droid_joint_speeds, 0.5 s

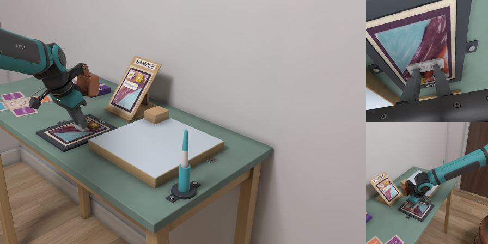R joints -42 13 100 -17 50 45, 665 485 -1, 38 4 -92, -11 99 0, 24. Camera 200 -511 514, 60 68 -43, 76 -65 4

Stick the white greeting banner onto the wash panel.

[0.00, -0.02, -0.03, 0.01, 0.05, -0.02, 0.78]
